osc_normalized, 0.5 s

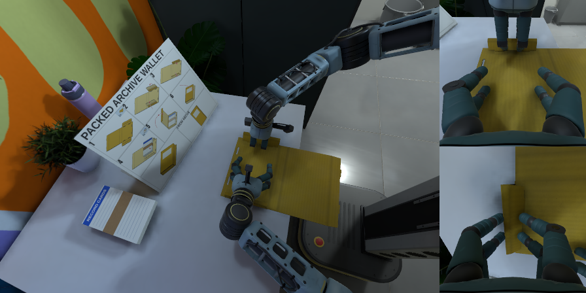R 495 -86 23, 1 -14 -99, 1 99 -14, 22, tips 18 -20 132, 19 18 131, -19 16 130, -19 -20 131. L 495 33 30, -1 -85 -52, -100 2 0, 79, tips 18 48 131, 19 -48 131, -19 -48 130, -19 48 131. Base. Camera 451 286 644, 25 -43 -87, -95 -29 -13

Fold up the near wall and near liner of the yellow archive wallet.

[0.000, 0.011, 0.023, -0.141, 0.000, -0.004, 0.89, 0.006, 0.009, -0.006, 0.000, 0.000, 0.000, 0.000, 0.014, 0.000, 0.000, 0.006, 0.004, 0.002, 0.001, -0.002, 0.000, 0.000, 0.000, -0.42, 0.000, 0.000, 0.000, 0.000, 0.000, 0.000, 0.000, 0.004, 0.006, 0.000, 0.000, 0.000, 0.000, 0.000, 0.000]
